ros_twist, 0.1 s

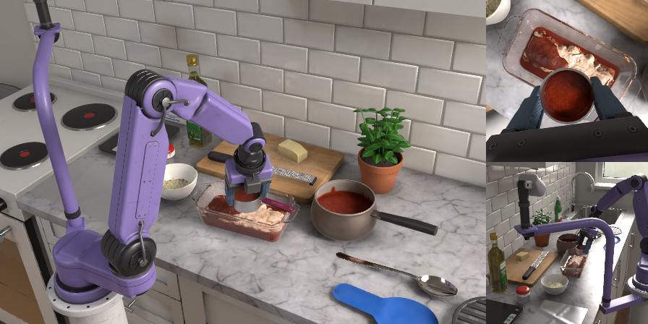R 372 124 116, 0 37 -93, 100 -2 0, 69. Camera 147 -872 869, 18 82 -54, 97 -25 -5

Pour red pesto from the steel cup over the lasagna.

twist: {linear: {x: -0.005, y: -0.006, z: 0.016}, angular: {x: -0.55, y: -0.01, z: 0.00}}
gripper: {position: 0.059}
